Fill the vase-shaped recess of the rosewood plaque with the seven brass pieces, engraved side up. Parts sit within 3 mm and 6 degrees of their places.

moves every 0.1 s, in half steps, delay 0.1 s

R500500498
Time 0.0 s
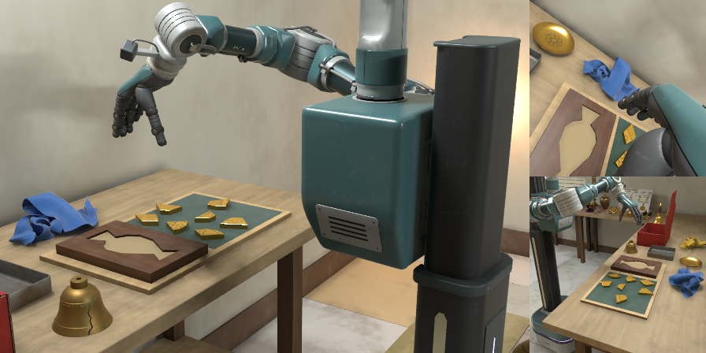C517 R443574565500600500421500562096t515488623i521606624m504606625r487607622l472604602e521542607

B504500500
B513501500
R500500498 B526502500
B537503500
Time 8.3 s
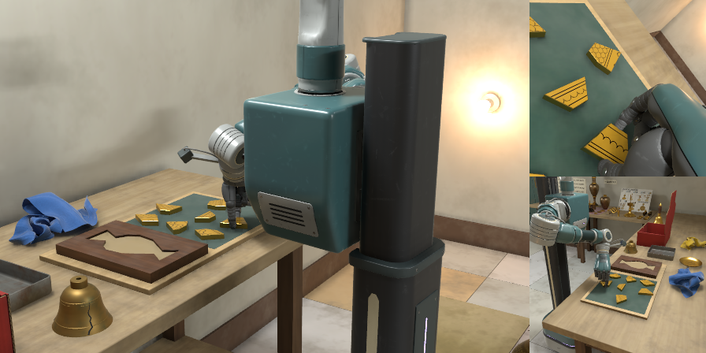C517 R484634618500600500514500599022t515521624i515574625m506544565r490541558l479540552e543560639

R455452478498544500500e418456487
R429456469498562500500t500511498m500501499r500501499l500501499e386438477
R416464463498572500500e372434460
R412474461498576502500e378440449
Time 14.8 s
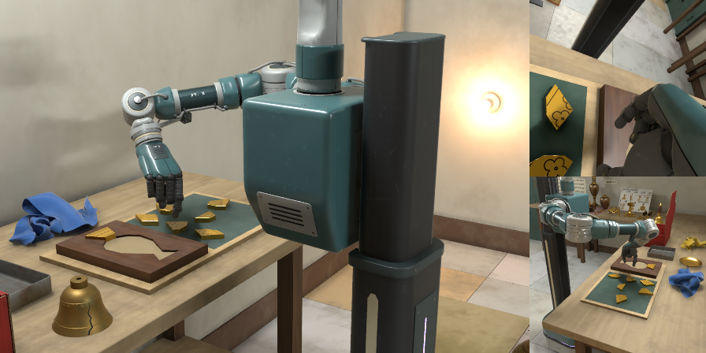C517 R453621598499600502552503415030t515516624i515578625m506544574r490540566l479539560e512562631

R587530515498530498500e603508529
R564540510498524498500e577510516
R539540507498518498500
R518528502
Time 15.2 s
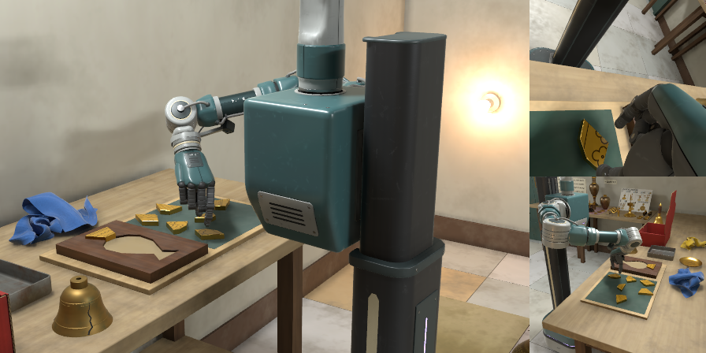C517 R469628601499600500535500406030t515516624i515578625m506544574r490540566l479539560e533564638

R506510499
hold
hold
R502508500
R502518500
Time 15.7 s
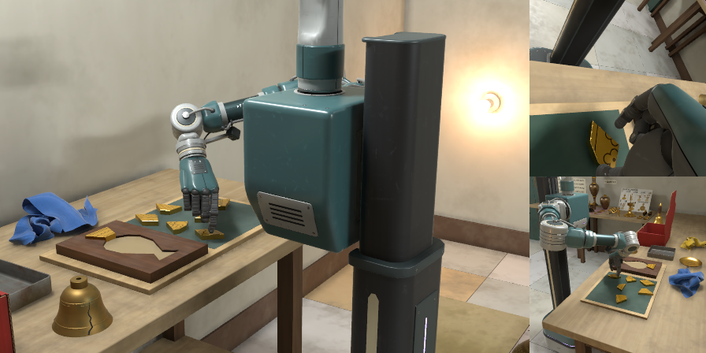C517 R470630602500600500533500405030t515516624i515578625m506544574r490540566l479539560e536565638

R502522500
R502518498t500503500i500497500
R502512498t500504500i500496500
R500508498t500502500i500498500
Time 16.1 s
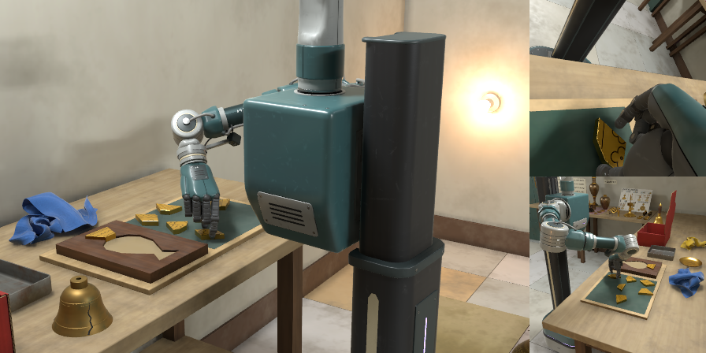C517 R470634602500600500533500405029t515516624i515577625m506544574r490540566l479539560e536567638

Rt500504500i500496500
Rt500501500i500499500
hold
Rt500504500i500495500
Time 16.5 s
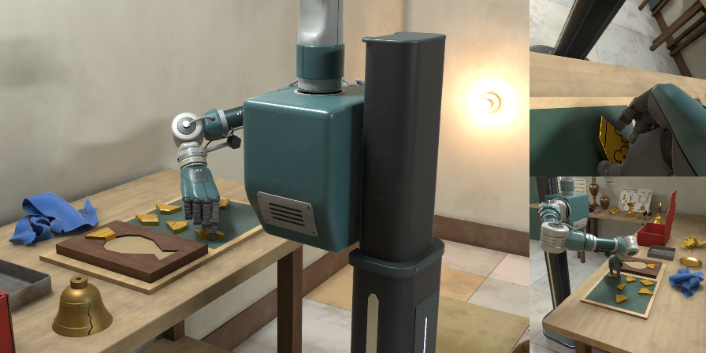C517 R470635602500600500533500405023t515520624i515574626m506544574r490540566l479539560e535567638

Rt500505500
Rt500505500i500495500
Rt500503499i500497499
Rt501507498i501492498m500500499r500500498l500501498
Rt501511497i501488497m500500497r500500497l501500497
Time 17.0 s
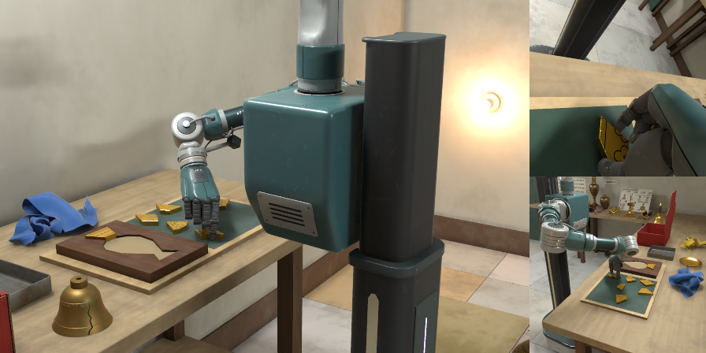C517 R470635602500600500533500405020t515522625i515571626m506544574r490540566l479539560e535567638

Rl501501497
Rt501512498m500500497r500500497l501501497
Rt501511498m500500497r500500497
Rm500500497r500500497l500500498
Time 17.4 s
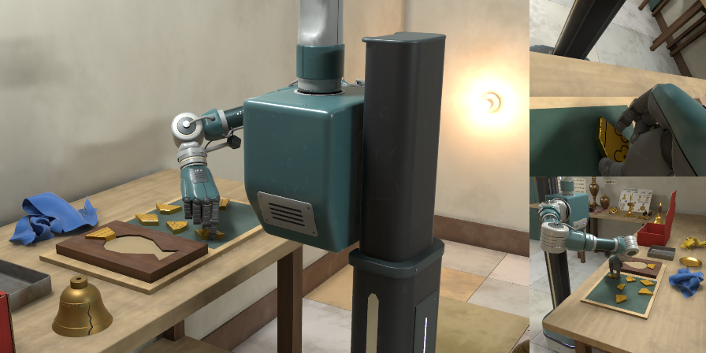C517 R470635602500600500533500405019t515523624i515570625m506544571r490540563l479540556e535567638

Rm500500497r500500497l500500498
R499488496500496500500
R497470496500488500500m500500497r500501497l500501498
R483456490500470500500
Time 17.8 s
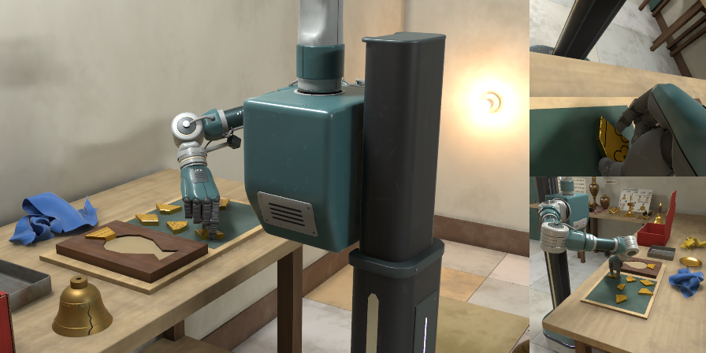C517 R470635602500600500533500406019t515523624i515570625m506544567r490540559l479540554e535567638

R463452481500448500500m500500497l500501498
R444456471500432500500m500501498r499501498
R433466468502424500500
R429476465502420500500e374478448
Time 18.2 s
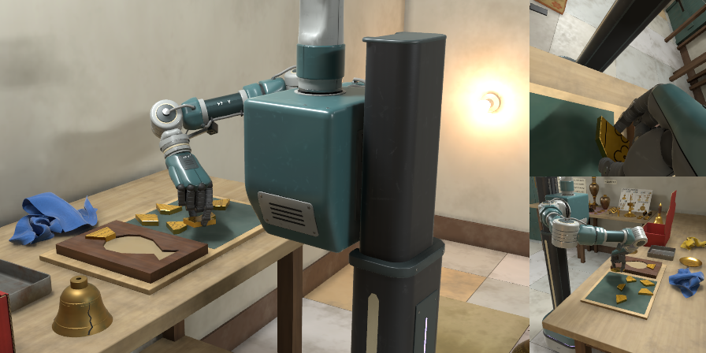C517 R464626599500600499562500421019t515523624i515570625m506544564r490541557l478541551e522564635

R427484465500418500500e377458435
R427488465500420500500e390458430
R427492465502420500500e399476424
R427498465502420500500e411492423
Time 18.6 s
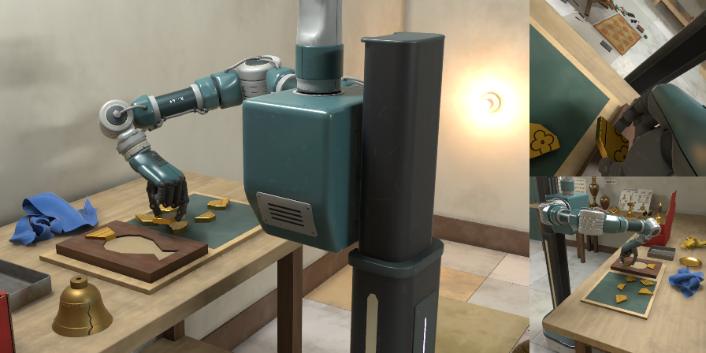C517 R449622593500600499595500468019t515523624i515570625m506545563r490542556l478541551e497557623

R427502465500420500500
R427504465500422502500
R429508467500422502500
R440514472500430502500e454518443
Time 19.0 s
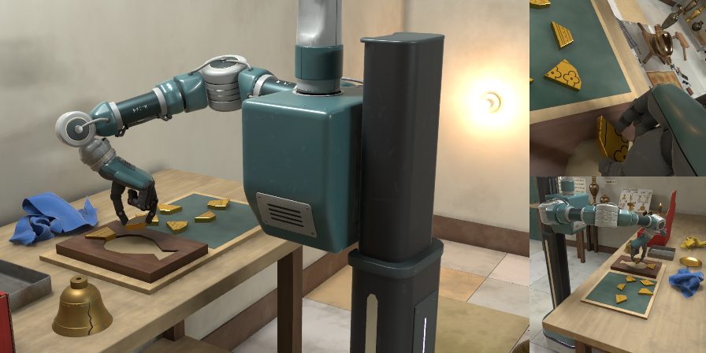C517 R433623586501600500597500523019t515523624i515570625m506545563r490542556l478541551e481556607

R457522477500446500500e473530463
R474520487500466500500e485528480
R489510495e493516491
hold
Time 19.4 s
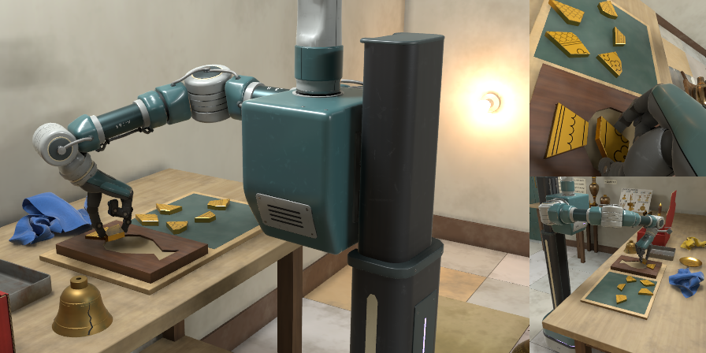C517 R423627581501600500581499559019t515523624i515570625m506545563r490542556l478541551e474560598

R502500498502500502500
Rt500511498i502488498m500500499r500501500
R502498498500500502500
hold
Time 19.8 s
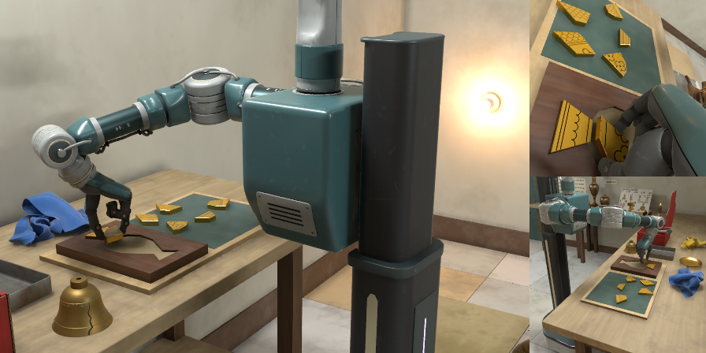C517 R423627581501600500580499561019t515523624i515570625m506545563r490542556l478541551e474561598

hold
R500500500
R500504498500500502500
R500508498
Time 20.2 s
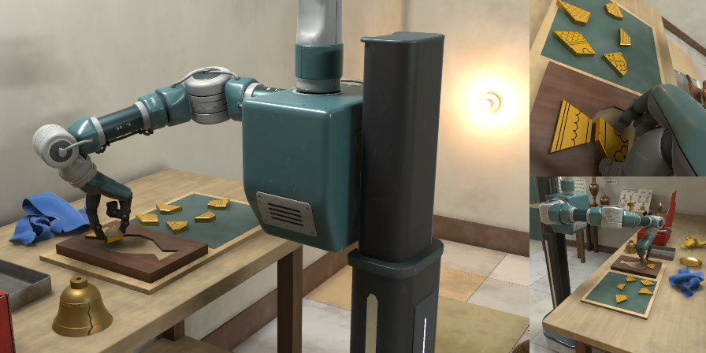C517 R423627581500600500580500561019t514523624i516570626m506545562r490543556l478541551e474561599

R502510498e500520502
R502510500e500524502
R502510500
hold
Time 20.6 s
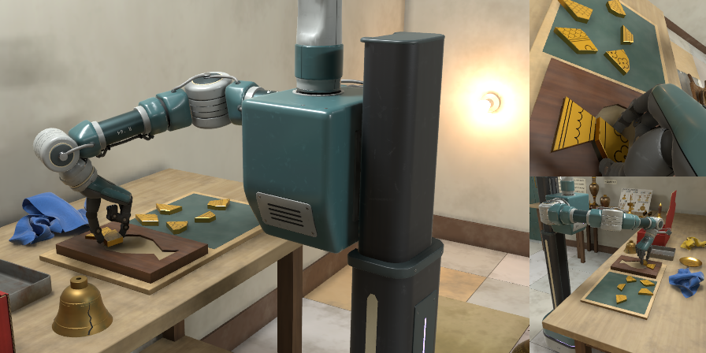C517 R423629581499600500580501561019t514523624i516570626m506545562r490543556l478541551e475564599

R500500498
R498500498
R496502499t502509498i501492498
Rt500503500i500497500
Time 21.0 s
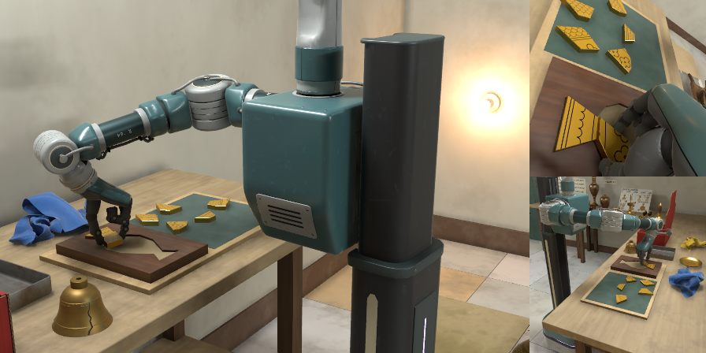C517 R423630581499600500580501561020t514523624i516570626m506545562r490543556l478541551e475564599

Rt500499500i500501500
R500498498i500501500
Rt500498500i501501500
Rt500497500i500502500
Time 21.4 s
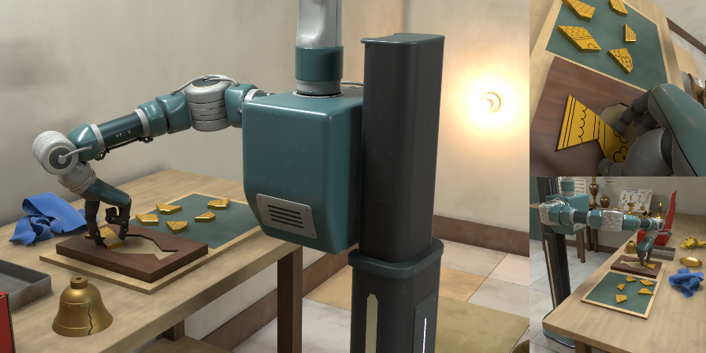C517 R422630582499600500580501561021t514522624i515572626m506545562r490543556l478541551e474564598

Rt500496500i500504500
Ri500503500
Rm500499504r500499502l500499501
Rm500499506r500498506l500498505
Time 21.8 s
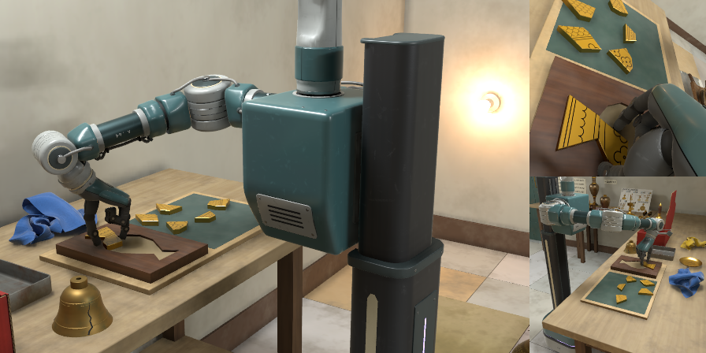C517 R422630581499600500580501561027t514518624i515575626m506545562r490543556l478541551e474564598

Rt501500500m500500507
Ri499500499m500500506
Rm500500506r500500502l501500502
Rr500500502l501500502
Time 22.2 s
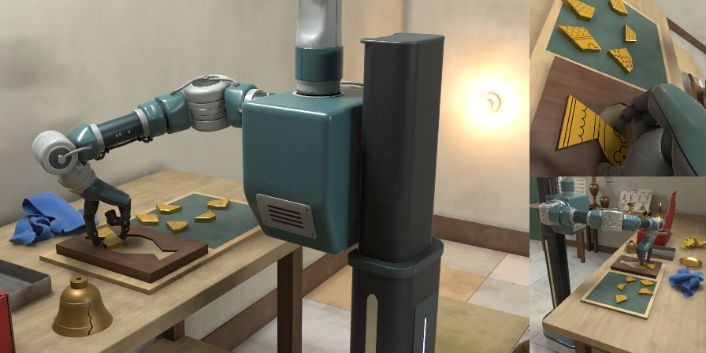C517 R422630581499600500580501561027t515518624i515575626m506544570r490541562l478539556e474564598

Rr500500502
R502496498m500500501r500500502l500500502
R504486497502500498500r500500502
R509474495503500494500
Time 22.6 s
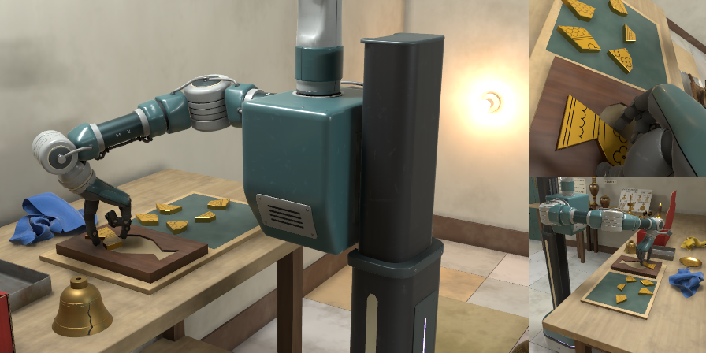C517 R422630581499600500580501561027t515518624i515576625m506544574r490541565l478539558e474564598

R524476485510500485500l501500501e486454474
R539484477517500478500e480440458
R541494476517500478500e480448454
R534500481514500480500e485472462
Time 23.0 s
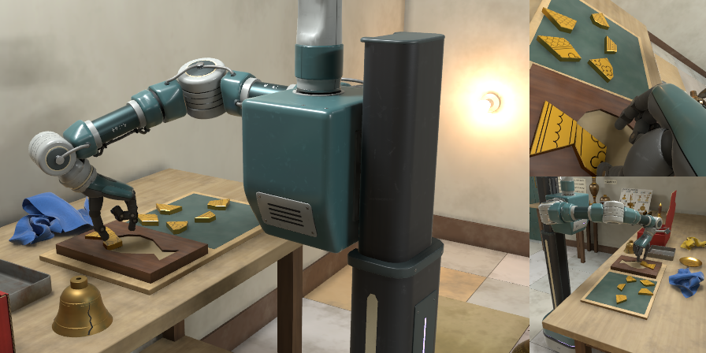C517 R428626579511599509579486560027t515518624i515576625m506544574r490541566l479539559e472556594

R521500489e489488475
R507498495503500496500
hold
R502500500
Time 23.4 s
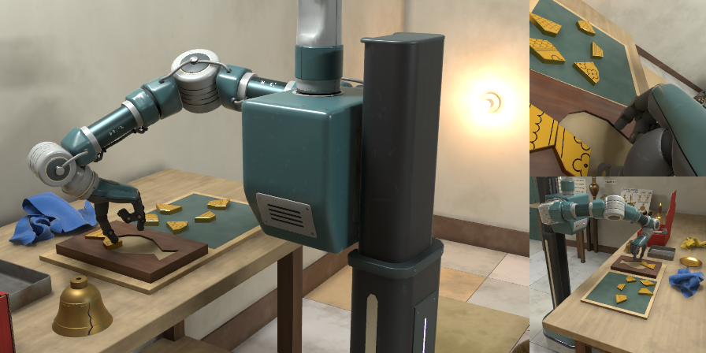C517 R432626577517598513577478559027t515518624i515576625m506544574r490541566l479539560e470552589

hold
R497506496495500507500e502514512
R493512493491500511500
R496516497493500509500e507524519
R498512500e504524512
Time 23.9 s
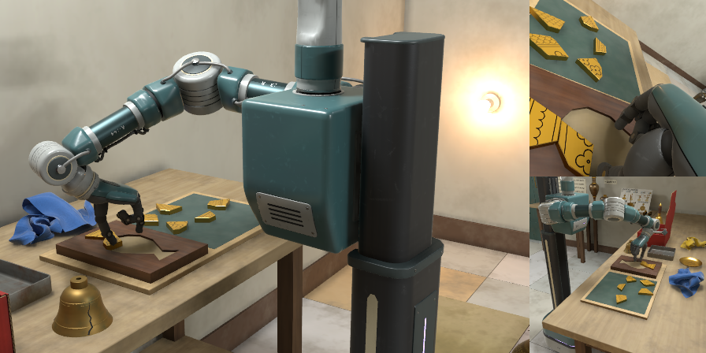C517 R431627577514599510578483560027t515518624i515576625m506544574r490541566l479539560e471554591

R496508503e501520504
R493502505e500512500
Re500508500
hold
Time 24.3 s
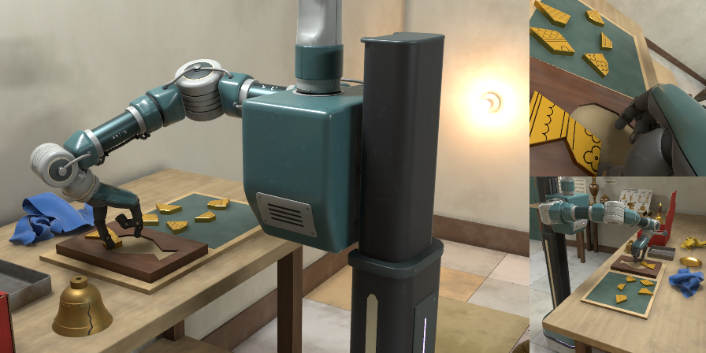C517 R430629577512599509578485560027t514518624i515576625m506544574r490541566l479539560e471557592

hold
R500498500t501500500
R500496500
R504480503500504502500
R512464513498508502500t502496500i500503500e510470515
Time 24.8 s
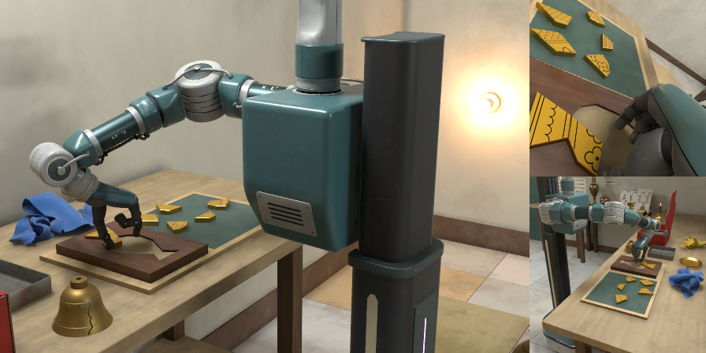C517 R429629578512599509578485560026t514518624i515576625m506544574r490541566l479539560e471557592

R527460535497514504500t501496500e528464541
R542466557497520506500t500497500e544456559
R552476576495526507500e553450564
R555486582495528507500e559460565
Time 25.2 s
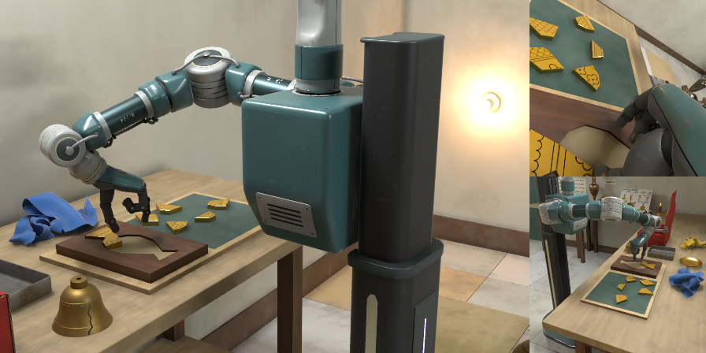C517 R434622584510599507584488553031t516515624i515578625m506544574r490541566l479539560e476550600

R557498583495528509500e563478568
R557508581497528508500
R555520578497528508500
R548532570497526506500
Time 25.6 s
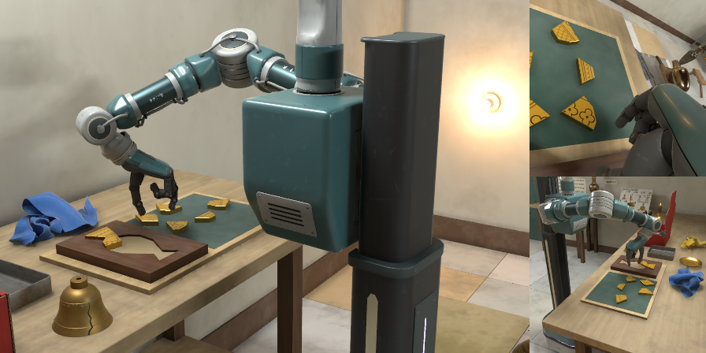C517 R445621602505600502593495535031t515515624i515579625m506544574r490541566l479539560e490544614

R535542550499520506500
R520542528501514504500
R509526509500508502500
hold
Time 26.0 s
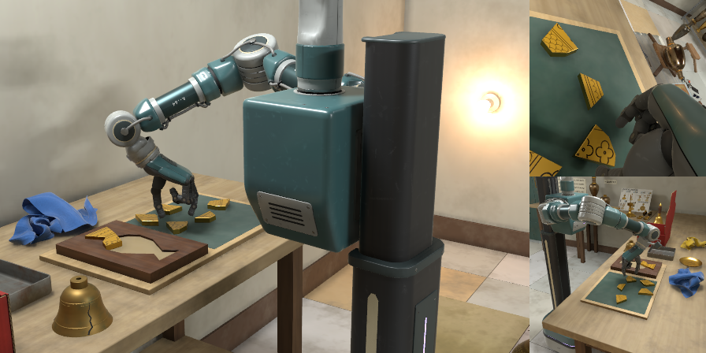C517 R452629613500600500598500521031t515515624i515579625m506544574r490541566l479539560e499548622

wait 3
R500500498
hold
R499500496
R499500496
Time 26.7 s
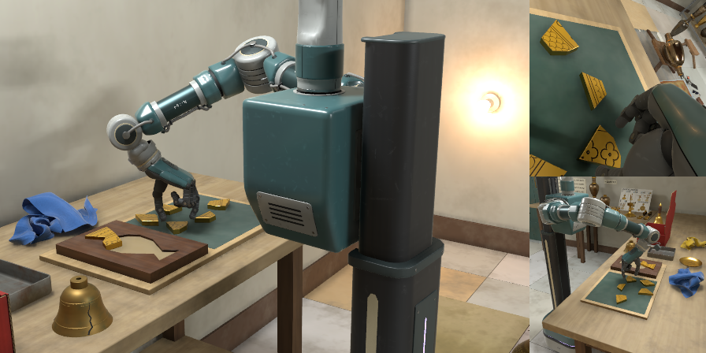C517 R453630613500600500598500519031t515515624i515579625m506544574r490541566l479539560e499549623

hold
hold
hold
R500508500
R500518500502500500500
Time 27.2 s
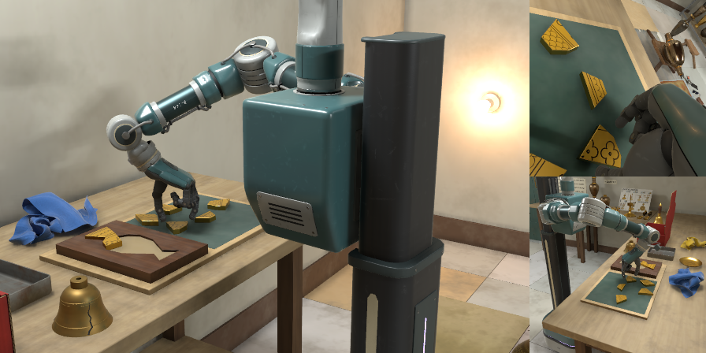C517 R453631613500600500598500519031t515515624i515579625m506544574r490541566l479539560e499549623

R500522500
R500518498t499503500i500497500
R502512498t500504500
R502508498t500509499i501492499m500500498r500500498l500500498
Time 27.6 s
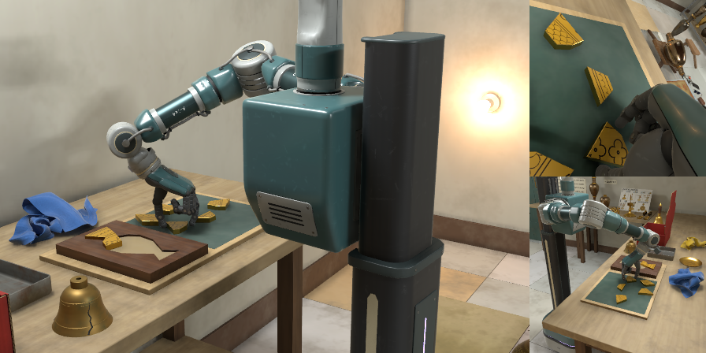C517 R452635614500600500598500520030t515516624i515577625m506544574r490541566l479539560e498551622

Rt500501500i500499500m500499500r500499500l500499500
Rm500500501r500500501l500500501
Rt500499500i500501500m500500501l500500501
Rt500505500i500495500m500500499r500500499l500501499
Rt501510499i501490499m500500497r500500497l501500497
Rt500504500i500497500m500500501r500499500l501500500
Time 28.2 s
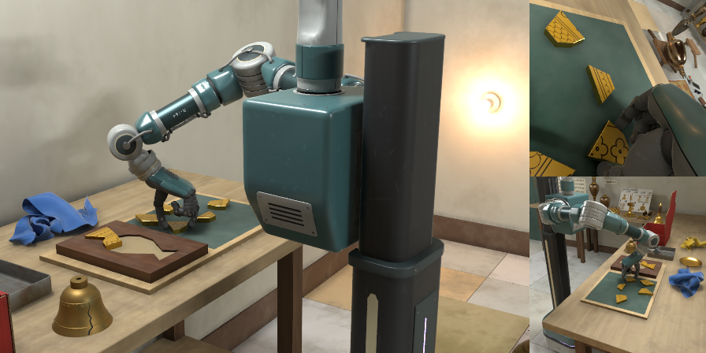C517 R453636614500600500598500520024t515519624i515574625m506543574r490540566l479539559e498552623

Rt500502500i500499500m500500501r500500501l500500501
Rt501506499i501495499m500500499r500501500l500501500
Rt501511498i501490498m500500497r500500497l500500497
Rm500500497r500500497l501500497
Rt501511498i501489498m500500497r500500497l501500498
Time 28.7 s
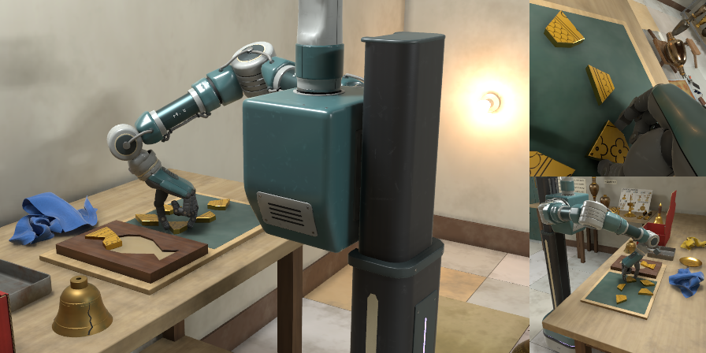C517 R453635614500600500598500520021t515521624i515572625m506543572r490541564l479540558e498552623

Rm500500497r500500497l501501498
Rm500500497l500500498
Rm500500497r500500497l500500498
hold
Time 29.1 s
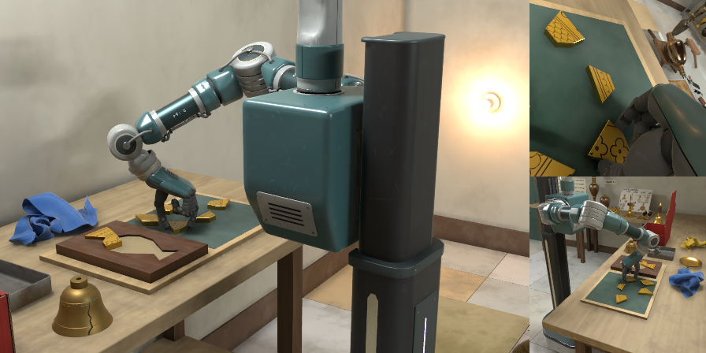C517 R453636614500600500598500519021t515522624i515572625m506543568r490540561l479540555e498552623

Rm500500497r500501497l500501498
hold
hold
Rt500511498m500501498r499501499l500501499
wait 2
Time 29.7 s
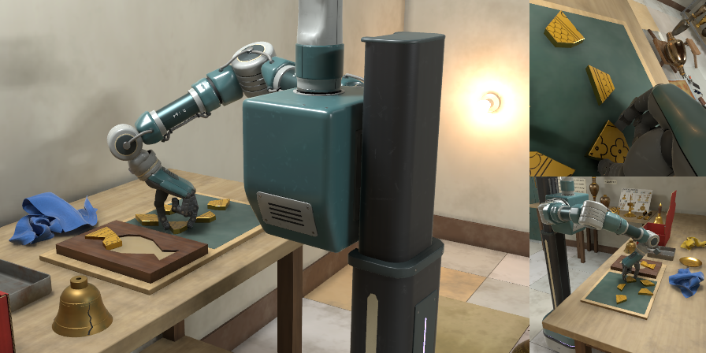C517 R453636614500600500598500519021t515522624i515572625m506544564r490541557l478541552e498552623

R501484496500492500500m500501499r500501499
R499468496500482500500
R492456489500464500500
R486456482500446500500
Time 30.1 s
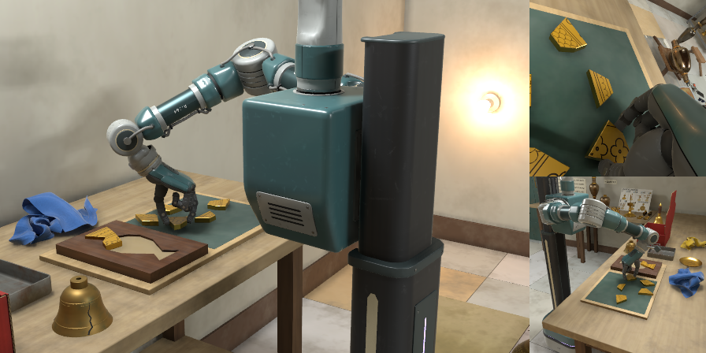C517 R452632613500600500596500528022t515522624i515572625m506545562r490542556l478542551e499550623

R478460473502432500500
R474466467502428500500e487462479
R469476464500426500500e485466478
R467482464500426500500
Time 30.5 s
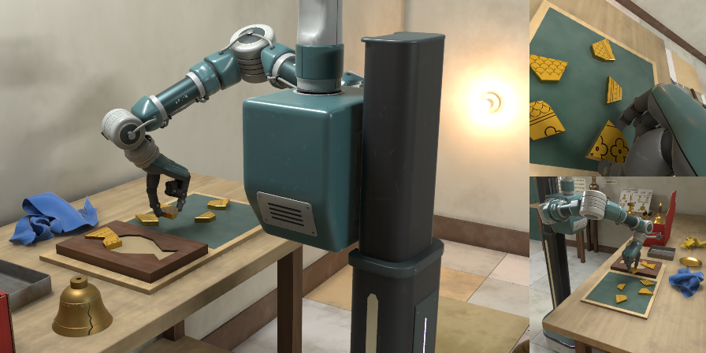C517 R448624608500600500572500569022t515522624i515572625m506545562r490542556l478542551e497542620

R467488462500426500500
R467490462500426500500
R467494462500426502500
R467498462500426502500
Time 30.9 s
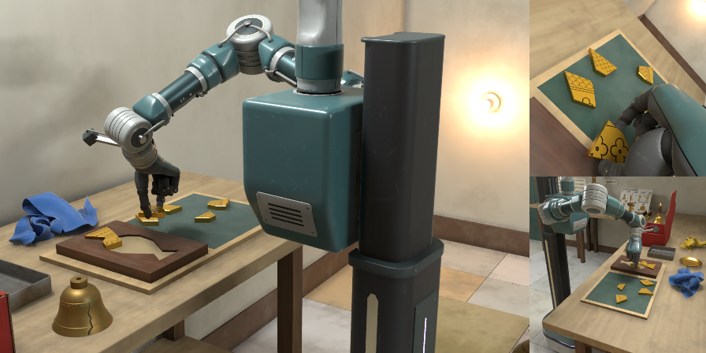C517 R441622601500600500527500596022t515522624i515572625m506545562r490542556l478542551e495537616

R467500462500426500500
R467502462502426500500
R467508464500428502500
R469512466500432502500e507498505
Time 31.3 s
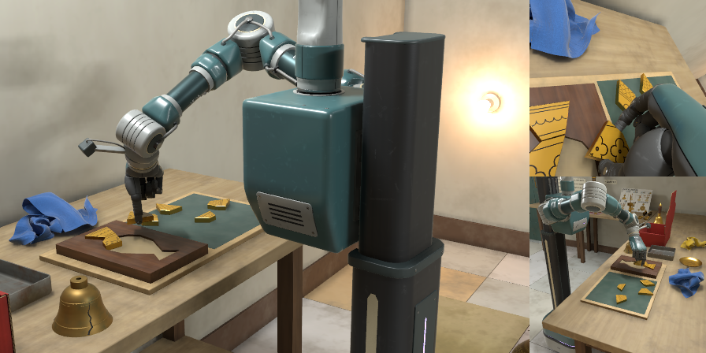C517 R434623593500600501475499597022t515522624i515572625m506545562r490542556l478542551e496536616

R479518475500446500500
R487520481500460500500
R495516491500478500500
hold
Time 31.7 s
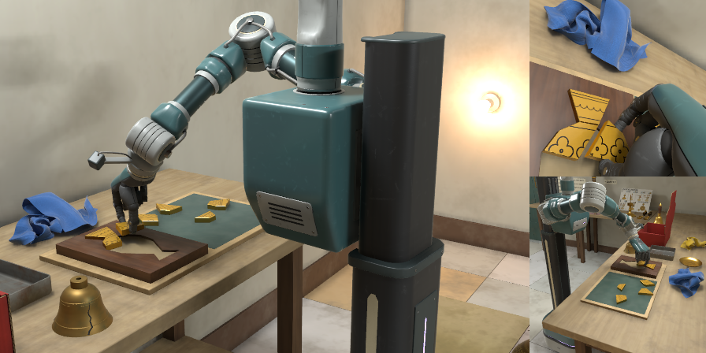C517 R430627589500600500442500582022t515522624i515572625m506545562r490542556l478542551e497536617

hold
hold
R499502496498502500500
R501504494
R501508496
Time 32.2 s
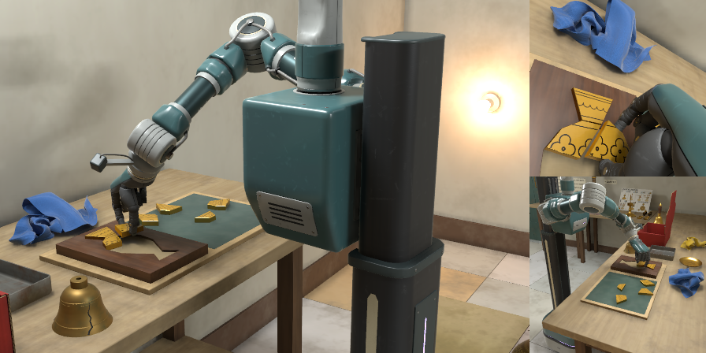C517 R430627589500600500441500581022t515522624i515572625m506545562r490542556l478542551e497537617

R501508496
R500508498
R500506498
R500504498
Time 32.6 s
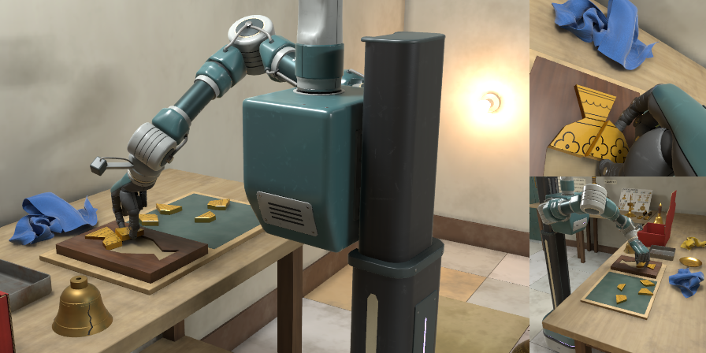C517 R430629588500600499442500581022t515522624i515572625m506545562r490542556l478542551e496538617

R500504498t501509499i501492499r500501500
Rt500503500i500497500
Rt500499500i500501500r500499500
Rt500499500r500499500
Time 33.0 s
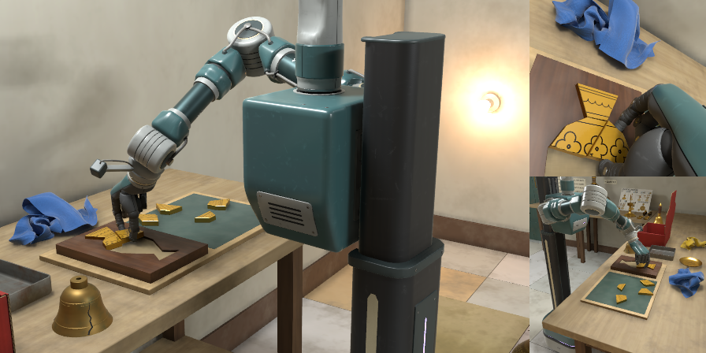C517 R430630588500600499442500581022t515521625i515572625m506545562r490543556l478542551e496539617

Rt500499500i500502500
Rt500498500i500503500
hold
hold
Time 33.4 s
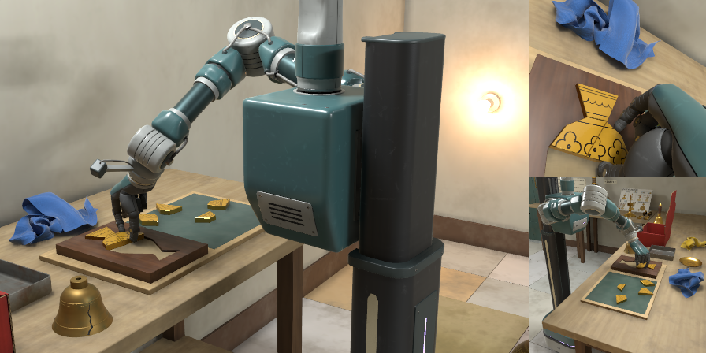C517 R430630588500600499442500581026t514519625i515575625m506545562r490542556l478542551e496539617

hold
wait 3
R506480501500498500500t501503499i500499500m500498512r500498510l501497508
R513460510500496500500t501508499i501495500m500498511r500499508l501498507
R532454530500490502500t501511498i501490499m500500505r500500504l500499503
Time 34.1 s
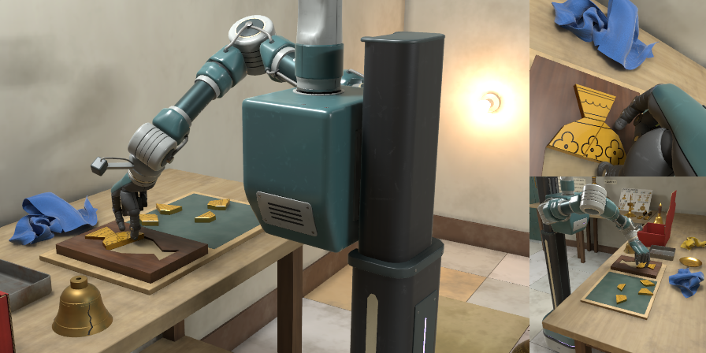C517 R430628589500600499441500581024t515520624i515575625m506543568r490540561l479539555e497538618

R551462550500486500500t501511498i501490498m500500497r500500497l500500498
R565474564500484500500t499495501i499503501m500500502r500500502l500500502
R570484570500482500500i499507501r500500502l500500502e618504553
R572494571500480500500r500500502l500500503e628530554
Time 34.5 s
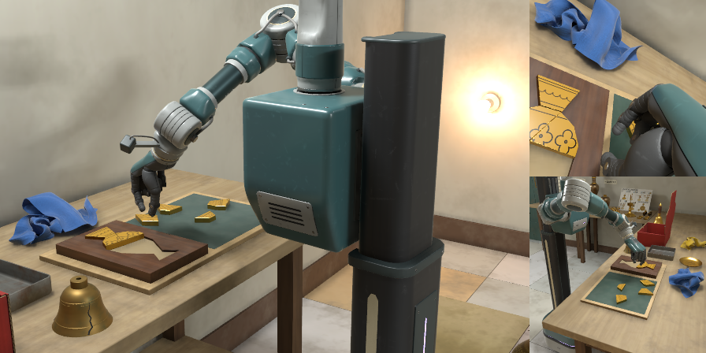C517 R441621600499600499433500575015t515526624i515570625m506543571r490540564l479539558e513533626

R572498571502480500500t500496500r500500502e638552551
R572506571502480500500e638564538
R572512569500482498500e636564524
R569522568500482500500e626562510
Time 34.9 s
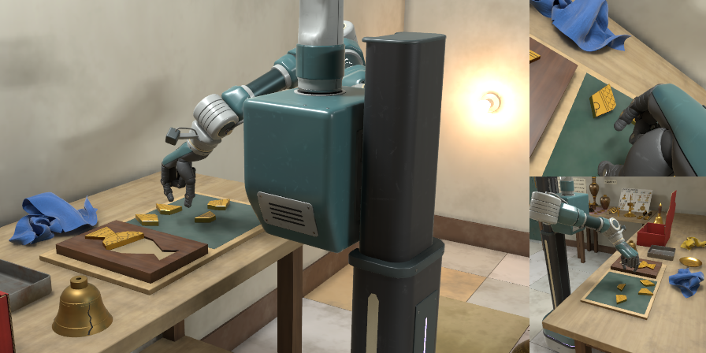C517 R455621615499600500423500564024t515520624i515574625m506543574r490540566l478539559e540541636

R564532560500482500500e613560499
R546540544502486500500
R528540527502490500500
R511526511
